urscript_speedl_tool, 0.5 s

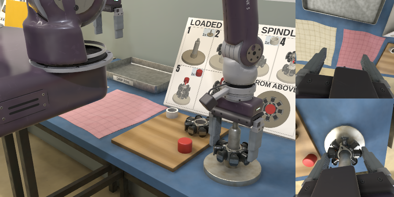R 183 405 683, -1 100 -1, 72 0 -70, 87. L -137 245 1173, 0 100 0, 73 0 -68, 94. Base. Camera 466, -1 38 92, 100 2 0

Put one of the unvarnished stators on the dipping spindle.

speedl(in_tool([-0.002, 0.000, 0.002, 0.00, -0.01, 0.00]), a=5) # right
rq_move(0) # right
speedl(in_tool([0.000, 0.000, 0.000, 0.00, 0.00, 0.00]), a=5) # left
rq_move(0) # left
set_base([0.000, 0.000, 0.000])
